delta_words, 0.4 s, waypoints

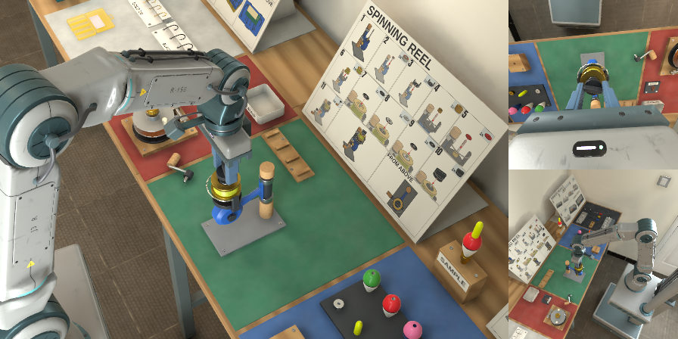R -51 967 787, -1 100 0, -50 0 86, 34. Base. Camera 1168, 0 78 63, 100 0 0

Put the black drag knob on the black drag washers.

R down 7 tipaway 0 close 10 B500500500
